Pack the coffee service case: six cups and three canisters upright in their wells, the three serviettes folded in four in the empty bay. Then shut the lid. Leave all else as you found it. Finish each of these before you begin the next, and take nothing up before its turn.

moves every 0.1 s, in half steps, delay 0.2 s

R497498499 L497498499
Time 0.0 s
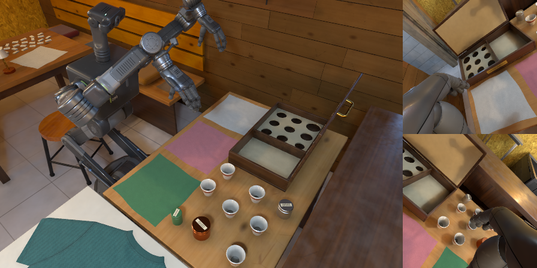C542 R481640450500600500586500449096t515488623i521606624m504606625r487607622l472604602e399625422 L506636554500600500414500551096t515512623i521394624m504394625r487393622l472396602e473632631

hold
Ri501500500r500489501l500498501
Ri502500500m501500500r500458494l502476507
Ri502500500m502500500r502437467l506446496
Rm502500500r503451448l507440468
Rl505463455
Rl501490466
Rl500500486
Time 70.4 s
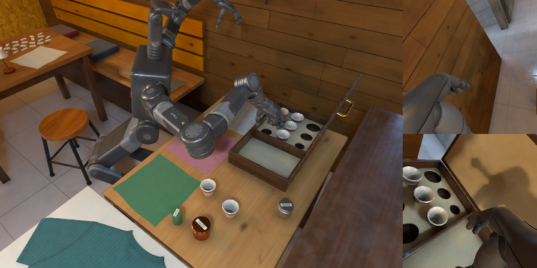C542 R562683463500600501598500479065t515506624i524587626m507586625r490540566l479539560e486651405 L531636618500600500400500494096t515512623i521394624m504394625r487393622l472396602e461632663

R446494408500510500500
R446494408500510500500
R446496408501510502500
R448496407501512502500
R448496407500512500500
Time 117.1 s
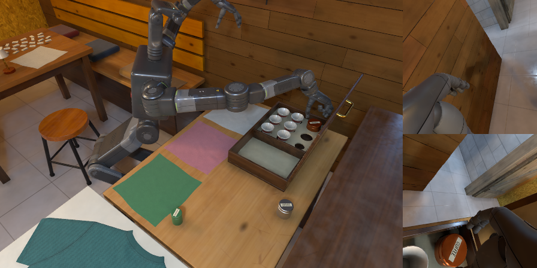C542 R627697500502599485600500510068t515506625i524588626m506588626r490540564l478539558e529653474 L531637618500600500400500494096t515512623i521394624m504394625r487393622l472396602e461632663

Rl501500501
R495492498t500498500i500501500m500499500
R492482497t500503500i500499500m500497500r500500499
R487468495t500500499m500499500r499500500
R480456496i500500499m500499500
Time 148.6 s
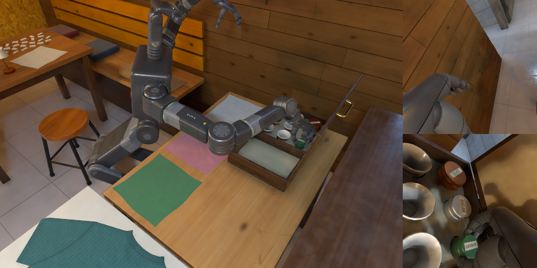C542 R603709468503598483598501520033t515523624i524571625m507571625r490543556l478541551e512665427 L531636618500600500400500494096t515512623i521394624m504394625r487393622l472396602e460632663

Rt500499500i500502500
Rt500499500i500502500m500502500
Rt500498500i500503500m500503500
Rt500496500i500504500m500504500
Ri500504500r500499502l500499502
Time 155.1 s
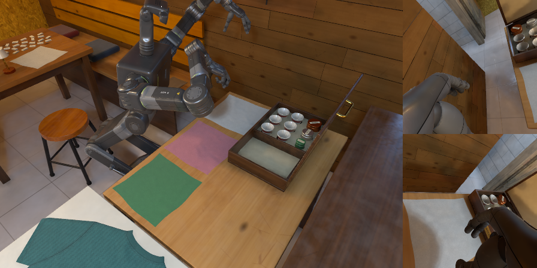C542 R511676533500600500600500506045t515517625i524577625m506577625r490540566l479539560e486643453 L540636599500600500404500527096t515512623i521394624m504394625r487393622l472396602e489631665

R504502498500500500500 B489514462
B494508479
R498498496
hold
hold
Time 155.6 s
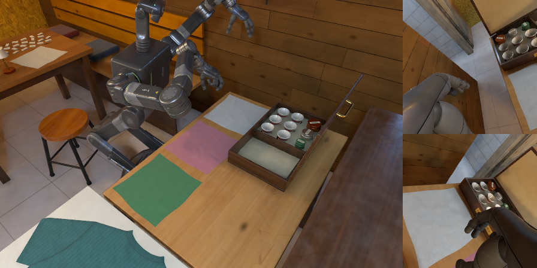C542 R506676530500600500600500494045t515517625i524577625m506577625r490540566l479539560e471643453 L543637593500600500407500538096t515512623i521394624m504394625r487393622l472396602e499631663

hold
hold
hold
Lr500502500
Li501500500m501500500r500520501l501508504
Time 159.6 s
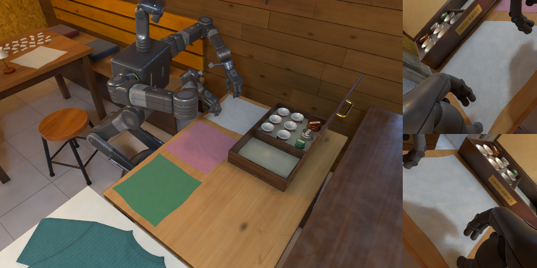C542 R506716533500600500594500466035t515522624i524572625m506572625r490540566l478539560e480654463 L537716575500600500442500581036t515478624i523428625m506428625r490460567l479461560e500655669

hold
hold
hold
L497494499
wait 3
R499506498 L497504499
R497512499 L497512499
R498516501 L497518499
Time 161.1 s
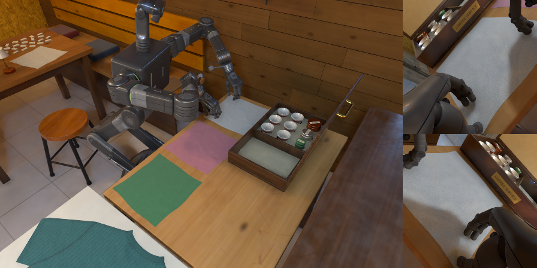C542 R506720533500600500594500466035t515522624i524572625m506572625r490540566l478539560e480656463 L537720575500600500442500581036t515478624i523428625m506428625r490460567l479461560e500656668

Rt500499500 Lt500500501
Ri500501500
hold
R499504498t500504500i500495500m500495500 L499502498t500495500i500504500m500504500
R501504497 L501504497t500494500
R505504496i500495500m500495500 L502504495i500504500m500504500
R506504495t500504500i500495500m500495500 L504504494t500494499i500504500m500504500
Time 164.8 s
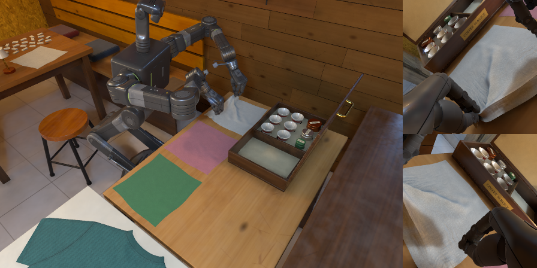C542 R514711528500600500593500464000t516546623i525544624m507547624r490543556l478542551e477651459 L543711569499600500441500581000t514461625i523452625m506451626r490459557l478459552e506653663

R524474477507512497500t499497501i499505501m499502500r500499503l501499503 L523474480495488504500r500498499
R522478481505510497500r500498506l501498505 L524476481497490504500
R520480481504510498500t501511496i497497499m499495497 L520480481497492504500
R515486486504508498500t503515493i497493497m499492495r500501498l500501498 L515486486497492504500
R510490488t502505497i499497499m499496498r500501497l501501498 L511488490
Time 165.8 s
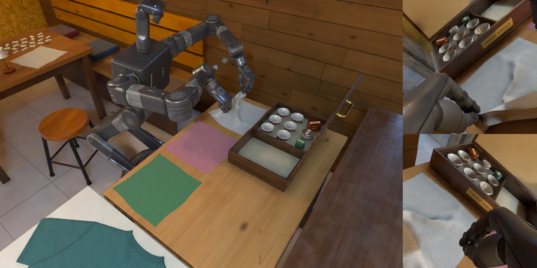C542 R522704522503600507588501453000t515545622i524550625m505550625r490542558l478541553e474649455 L552704562494600494431500573000t514461625i523452625m506451626r490457556l478458551e511649657

Rt501498500i501501501m499500500
Rt500491502i502510503m499499499
Rt499476504i501528504m499490482r500499501l501499501
Rt498458503i496543500m500490463r500500502l500500502
Rt500453499i492542496m500497460r500501503l500500503
Ri494525495m501505472r500501503l500500503
Rt501483496i495515495m501503489r500500502
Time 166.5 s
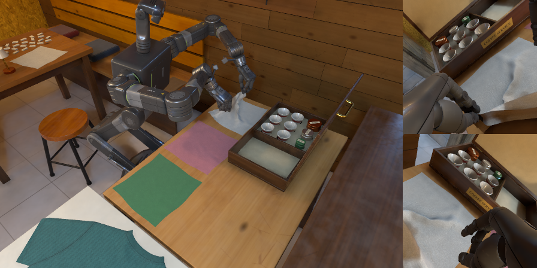C542 R522704522503600507588501453023t514521626i526578630m504539604r490541561l478540555e474649455 L551704562494600494431500573000t514461625i523452625m506451626r490457556l478458551e511649657

Ri496508497m501502496
Rm501501498r500499501l500499501
Rt500499500
Rt500500501i499503499m500499498r500499501
Rm500499499r500499501l501500501
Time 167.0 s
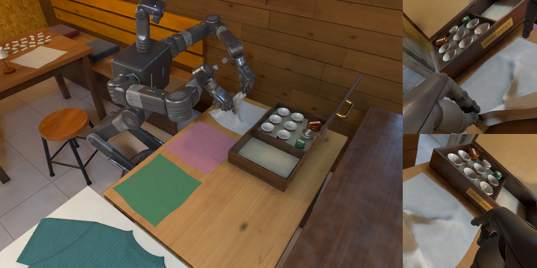C542 R522704522503600507588501453071t515487622i516603625m506544576r490541564l478540559e474649455 L551704562494600494431500573000t514461625i523452625m506451626r490457556l478458551e511649657

hold
Rt500502501i500498501r500499501
R494500505t500507501i500492501r500500501
R490502512t500512501i500489501 L496498500
R486504516497500499500t500514501i499488500
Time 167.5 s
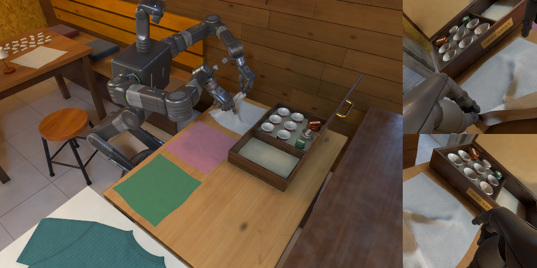C542 R522704522503600507588501453068t515489623i516601625m506543574r490540566l479539560e474649455 L551704562494600494431500573000t514461625i523452625m506451626r490457556l478458551e511649657

R486502518i499487500 L496498500
R485502520498500501500i500487500 L496498500
R485502519498498501500t500503498i500487500 L494500501
R485504519498498501500t500508499i500488500
R485504519t500511500i500488500 L496500502
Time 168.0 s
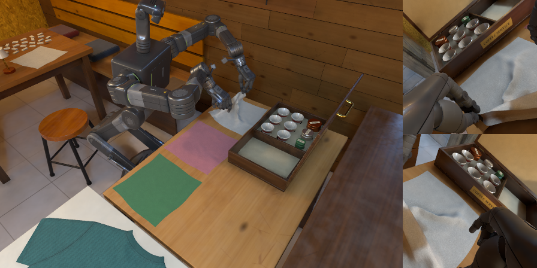C542 R519705527503600505588500453042t515504625i515580625m506543574r490540566l479539560e477649459 L551704563494600494431500573000t514461625i523452625m506451626r490457556l478458551e511649657

R485504520498500501500t500512500i500495500 L496498502
R485504520t500511500i500495500
R485502519496498502500t500510500 L494498501
R485502519t500499500
R485502519t500507499i501488498m500500498r500500498l500500499 L494500501
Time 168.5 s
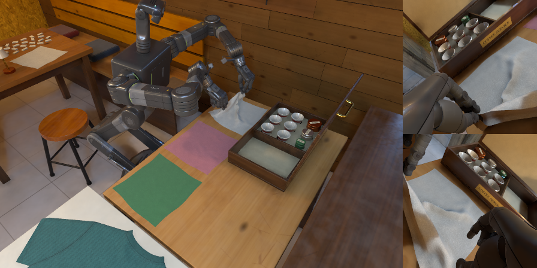C542 R516706532502600503589500454020t515521624i515569625m506543574r490540566l479539560e480649464 L550704563494600494431500573000t514461625i523452625m506451626r490457556l478458551e510649658

R485504519498500501500t500503500i500499500m500501500r500500499l500499500
R485506519t500504500m500500501r500500501 L495502503
R486506518496498502500t500502501r500500501 L495500503
R486510518t500501500 L493502503
R487510515t500501500l500501500 L492500502
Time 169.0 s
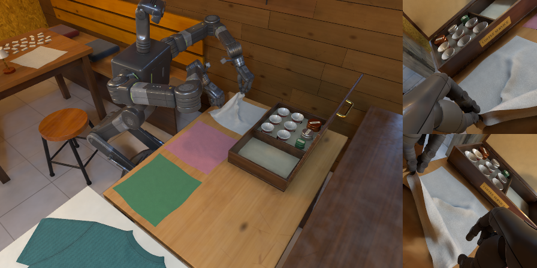C542 R512708537501600501589500455014t515525624i515567625m506543575r490540566l479538560e482649469 L550705564494600494431500573000t514461625i523452625m506451626r490457556l478458551e510650659

R489514514 L492502502
R490516512 L492502502
R493520508 L493502503
R494520505 L493502503
R496518502 L493502503
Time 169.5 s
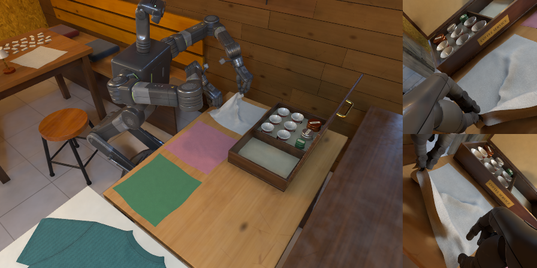C542 R510712540500600501590500455014t515526624i515567625m506543575r490540566l478539560e484651473 L548706565494600494431500573000t514461625i523452625m506451626r490457556l478458551e509650659

R497514499
R497508499 L494498501
L496498500
hold
hold
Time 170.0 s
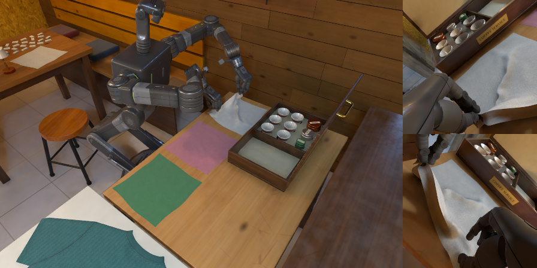C542 R510716541500600501590500455014t515526624i515567625m506543575r490540566l478539560e484653474 L547707565494600494431500573000t514461625i523452625m506451626r490457556l478458551e508651660

R496502497497498499500
R493506495497494499500
R490510494498494501500
R489512492500494500500
R492512493500494500500
R494512496500494500500
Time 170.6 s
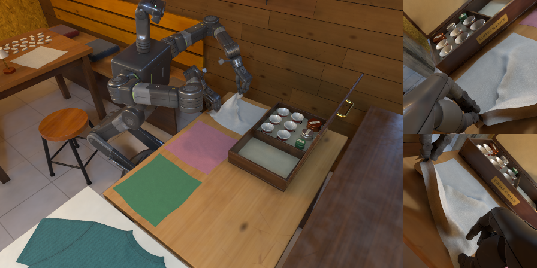C542 R509718540500600499591499459014t515526624i515567625m506543575r490540566l478539560e484654473 L547707566494600494431500573000t514461625i523452625m506451626r490457556l478458551e508651660

R495512498
R497512499
R497506499
hold
hold
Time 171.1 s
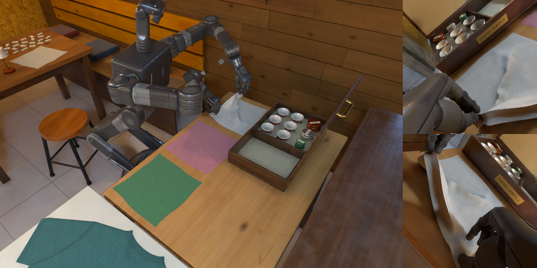C542 R508720539500600499592500461014t515526624i515567625m506543575r490540566l478539560e484655472 L547707566494600494431500573000t514461625i523452625m506451626r490457556l478458551e508651660

hold
R501504497t500505500i500495500
R503504496
R505504496i500495500
R505504496t500505500i500494500
R505504496i500494500
R505504496t500505500i501494500
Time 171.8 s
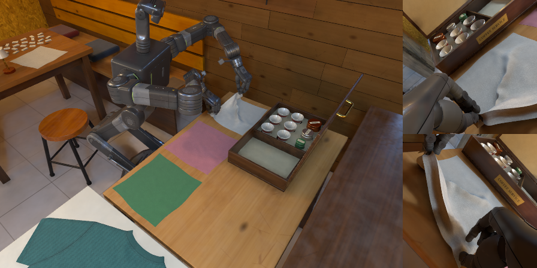C542 R509720539500600499592499461008t515530624i515562626m506543575r490540566l478539560e484655472 L547707566494600494431500573000t514461625i523452625m506451626r490457556l478458551e508651660

R503504496t500505500i501493500
R503504496t500505500i501494500
R503506496t500505500i501493499
R505504496t500505500i501493498
Rt501507499i501494498
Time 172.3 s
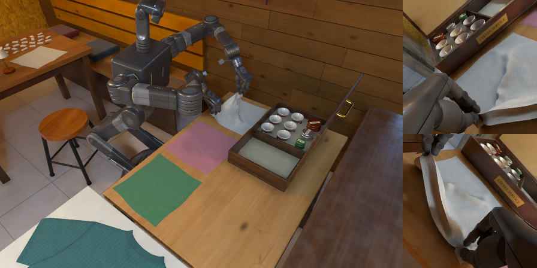C542 R511720538500600499592499461000t515536625i516554626m506543575r490540566l478539560e483655471 L547707565494600494431500573000t514461625i523452625m506451626r490457556l478458551e508651660

hold
Rt501509497i501494498m500500499r500500499l501500499
Rt502514495i502489496m500500497r500500497l501500497
Rt503518493i503485494
Rt502518494m500500497r500500497l501500497
Ri500485494m500500497r500500497
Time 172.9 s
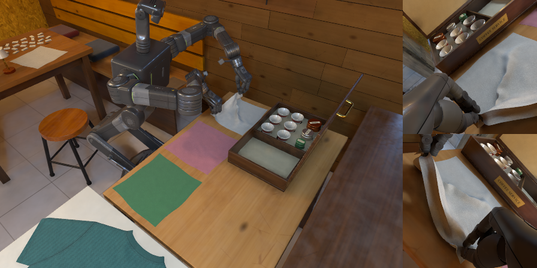C542 R511720538500600500592500461000t515539625i519551626m506543572r490540564l479539557e483655471 L547707566494600494431500573000t514461625i523452625m506451626r490457556l478458551e508651660

Ri496490495m500500497r500500497l500500498
Rt504509497m500500497r500500497l500500498
Rm500500497r500500497l500500498
R497500499m500500497l500501498
Rt505509497m500500497r500501498l500501498
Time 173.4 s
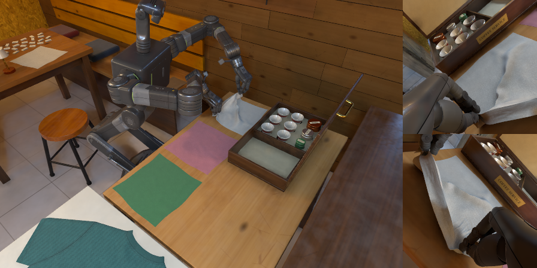C542 R511721538500600499592500461000t512548622i523541622m506543568r490540560l479539554e483655471 L547707566494600494431500573000t514461625i523452625m506451626r490457556l478458551e508651660

Rm500500497l500501498
Rm500501498r500501498
R497498499r499501499l500501499
R499490498m500501499r499501499
R503480496r499502499
R505470493
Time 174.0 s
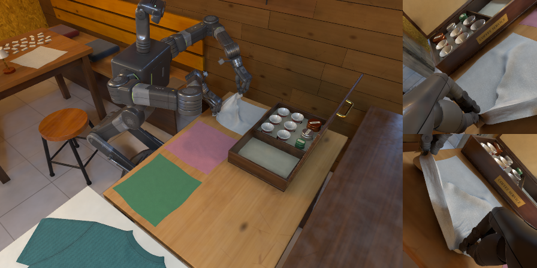C542 R511721538500600499592500461000t511548622i523541622m506544563r490541557l478541551e483655471 L547707566494600494431500573000t514461625i523452625m506451626r490457556l478458551e508651660

R508464489
R508464485502502499500
R509468482504504498500
R509472478504504498500
R512474474504504498500t503494502i494510503m500500503r500499502l501499502
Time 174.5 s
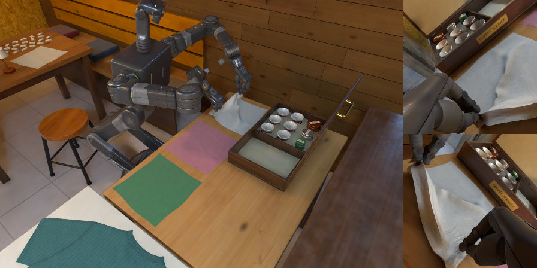C542 R513714536500600500592500461000t511548622i523541622m506545563r490543556l478542551e482651468 L547707566494600494431500573000t514461625i523452625m506451626r490457556l478458551e508651660

R514476473504506498500m500499506r500498505l501498504
R512478474504506498500m500499507r500498507l501498506
R509482478504504498500t506500501i499501501r500499504l500499504
R506486484504502498500t506500501m500500501r500500501l500500501
R502490490m500500499r500501499l500501499
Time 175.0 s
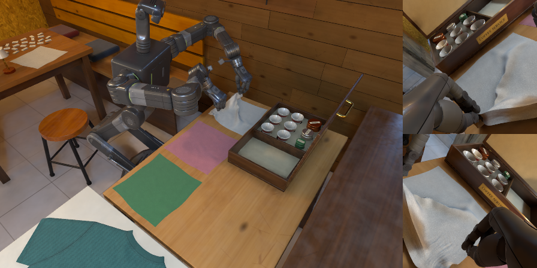C542 R517708530502600503590500457000t508546622i518546623m506544569r490541561l479540555e479649462 L547707565494600494431500573000t514461625i523452625m506451626r490457556l478458551e508651660

Ri501502501
Rm500500499r500500499l501500499
Rt505499500r500500499l501500499
Rt504494501i499506502m500500501r500500501l501500501
Ri500506502m500500503r500499503l500500502
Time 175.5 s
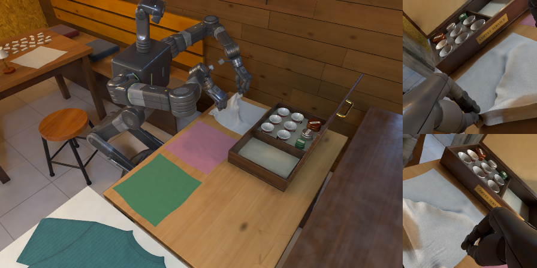C542 R518707528502600504590500456000t509547622i519546624m506544569r490541561l479540556e477648460 L547707566494600494431500573000t514461625i523452625m506451626r490457556l478458551e508651660

Rt504496501i500505501m500500504l500499503
Rt504499501i501502501m500500502l500500501
Rt503500500i502502501m500500499r500500499l500500499
Rt502497501i501505502m500499500
Rt502484504i501522505m500500514
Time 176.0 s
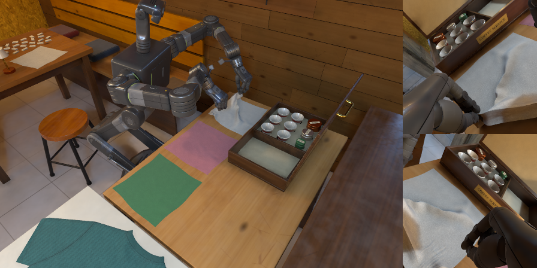C542 R518707528502600504590500456000t509546621i520546624m506544572r490540564l478540557e477648460 L547707566494600494431500573000t514461625i523452625m506451626r490457556l478458551e508651660

Rt501462505i503543504m499515539r500500501l501500501
Rt502454502i505551498m499546549r500500502
Rt503458497i504536496m501556535r500500502l500500502
Ri502518496r500500502l500500502
Rt502488497i500510497m501520500
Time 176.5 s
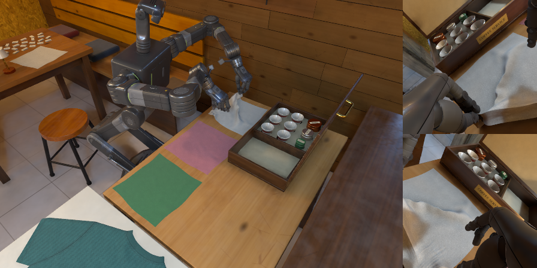C542 R518707528502600504590500456076t512499625i525597627m505583624r490540564l479539558e477648460 L547707566494600494431500573000t514461625i523452625m506451626r490457556l478458551e508651660

Rm500511499r500500501
Rt501499500
hold
hold
Rt501501500i499499500
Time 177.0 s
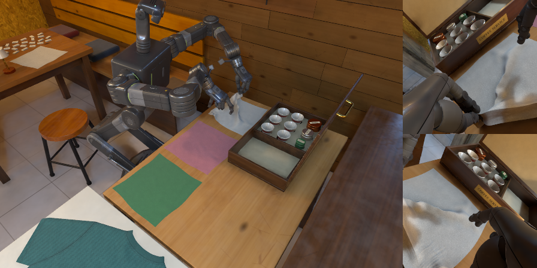C542 R518707528502600504590500456096t514487622i525606624m506606625r490540566l478539559e477648460 L547707566494600494431500573000t514461625i523452625m506451626r490457556l478458551e508651660

R496498502t501510502i499495502m500494501
R494498505500498500500t501516501i499490501m500488500
R492500511498496501500t500516501i500486501m500487500
R491500513498494501500t500512500i500489500m500488500
R489500514498492501500t500512500i500490499m500488500
R489500514498492501500t500513500i500489500m500488500
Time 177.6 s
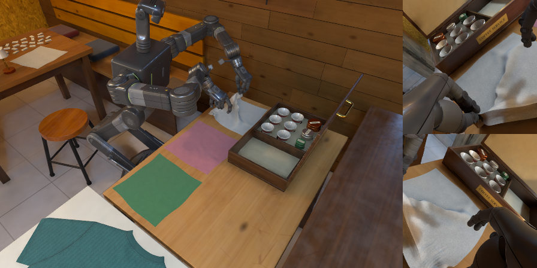C542 R517707530502600504591500458074t515504624i524593626m506594625r490540566l478539559e478648461 L547707565494600494431500573000t514461625i523452625m506451626r490457556l478458551e508651660

R489502514498492501500t500513500i500488500m500488500
R489502514498492501500t500509500i500488500m500488500
R489502514498492501500t500500499i500499500m500499500
R489504514498492501500t501509498i500495499m500495499r500500498l500500499
R490506512498490501500t500501500i500496500m500496500r500500501l501500500
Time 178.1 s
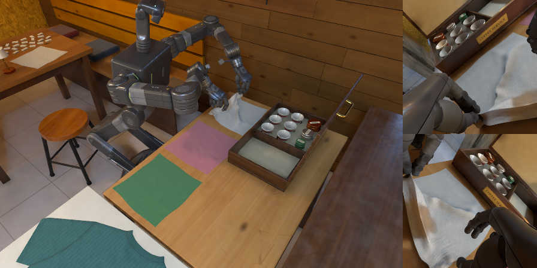C542 R515708534500600502594500465040t515521624i524576625m506575625r490540566l478539559e480648464 L547707566494600494431500573000t514461625i523452625m506451626r490457556l478458551e508651660

R490508512498490501500t500505500m500496500r500500499
R490510512498492501500t499497501i500500501m500500501r500500501l500500501
R492512511t500503500i500498500m500498500
R493512508t500498501i500499500m500499500
R494512505
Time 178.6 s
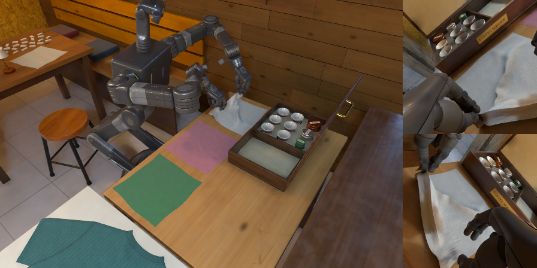C542 R513711537499600500596501471033t515524624i524572626m506572625r490540566l478539560e481649466 L547707566494600494431500573000t514461625i523452625m506451626r490457556l478458551e508651660

R495514503t500498500
R495516503
R496516502
R498514501
R497512499
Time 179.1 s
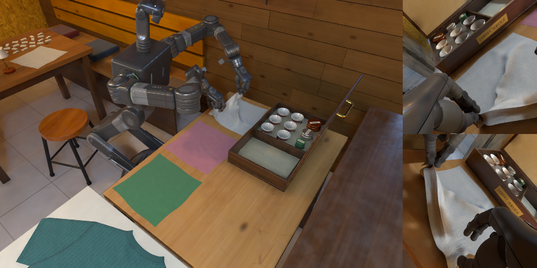C542 R512715538499600500596501471033t515523624i524571626m506571625r490540566l478539560e482651468 L547707566494600494431500573000t514461625i523452625m506451626r490457556l478458551e508651660

R497508499
R497506499
hold
hold
hold
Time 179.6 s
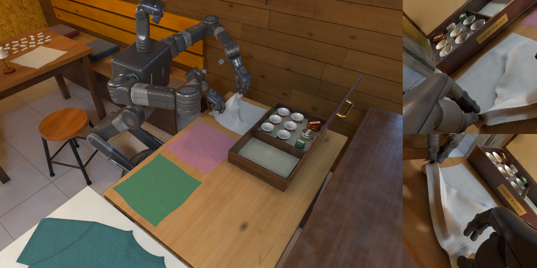C542 R512717538500600500596500471034t515522624i524571626m506571625r490540566l478539560e482652468 L547707566494600494431500573000t514461625i523452625m506451626r490457556l478458551e508651660

R497502499
R497508499499498498500
R497512499
R497512499
R498510501
R498508501
